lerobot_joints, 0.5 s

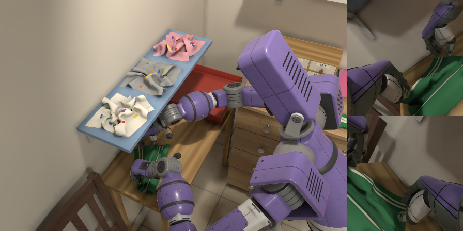R joints 98 13 -71 74 40 -61 36, 654 45 52, 6 2 -100, 91 41 6, 21, tips 15 29 124, 21 65 125, 4 65 125, -13 66 121. L joints 79 52 -56 113 26 -68 57, 587 198 69, 20 0 -98, -98 0 -20, 0, tips 16 -46 122, 21 -57 125, 4 -54 124, -12 -51 122. Torso joints 343. Base. Camera 117 732 1168, 34 -59 -73, -89 -46 -4
{"right_j1.pos": 97.9, "right_j2.pos": 13.1, "right_j3.pos": -70.8, "right_j4.pos": 73.8, "right_j5.pos": 40.2, "right_j6.pos": -61.2, "right_j7.pos": 36.1, "right_grip.pos": 22, "right_thumb_x.pos": 15.0, "right_thumb_y.pos": 29.1, "right_thumb_z.pos": 124.2, "right_index_x.pos": 21.4, "right_index_y.pos": 64.8, "right_index_z.pos": 125.2, "right_middle_x.pos": 4.1, "right_middle_y.pos": 65.1, "right_middle_z.pos": 125.1, "right_ring_x.pos": -12.7, "right_ring_y.pos": 65.6, "right_ring_z.pos": 121.4, "left_j1.pos": 79.3, "left_j2.pos": 51.6, "left_j3.pos": -56.2, "left_j4.pos": 113.1, "left_j5.pos": 26.1, "left_j6.pos": -68.4, "left_j7.pos": 57.3, "left_grip.pos": 0, "left_thumb_x.pos": 16.0, "left_thumb_y.pos": -45.6, "left_thumb_z.pos": 121.6, "left_index_x.pos": 20.7, "left_index_y.pos": -57.3, "left_index_z.pos": 125.2, "left_middle_x.pos": 4.1, "left_middle_y.pos": -54.3, "left_middle_z.pos": 124.1, "left_ring_x.pos": -12.3, "left_ring_y.pos": -51.5, "left_ring_z.pos": 121.9, "t1.pos": 342.6, "forward.pos": 0.0, "left.pos": 0.0, "turn_left.pos": 0.0}

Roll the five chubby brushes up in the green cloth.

{"right_j1.pos": 100.7, "right_j2.pos": 4.6, "right_j3.pos": -69.8, "right_j4.pos": 53.0, "right_j5.pos": 54.6, "right_j6.pos": -54.0, "right_j7.pos": 12.1, "right_grip.pos": 38, "right_thumb_x.pos": 15.0, "right_thumb_y.pos": 21.3, "right_thumb_z.pos": 124.1, "right_index_x.pos": 21.4, "right_index_y.pos": 72.4, "right_index_z.pos": 125.2, "right_middle_x.pos": 4.1, "right_middle_y.pos": 72.6, "right_middle_z.pos": 125.1, "right_ring_x.pos": -12.7, "right_ring_y.pos": 73.0, "right_ring_z.pos": 121.4, "left_j1.pos": 79.2, "left_j2.pos": 51.6, "left_j3.pos": -56.2, "left_j4.pos": 113.1, "left_j5.pos": 26.1, "left_j6.pos": -68.4, "left_j7.pos": 57.3, "left_grip.pos": 0, "left_thumb_x.pos": 17.2, "left_thumb_y.pos": -57.7, "left_thumb_z.pos": 116.3, "left_index_x.pos": 20.1, "left_index_y.pos": -45.6, "left_index_z.pos": 120.9, "left_middle_x.pos": 4.4, "left_middle_y.pos": -50.6, "left_middle_z.pos": 122.1, "left_ring_x.pos": -12.4, "left_ring_y.pos": -51.4, "left_ring_z.pos": 121.9, "t1.pos": 342.6, "forward.pos": 0.2, "left.pos": 0.0, "turn_left.pos": 0.0}
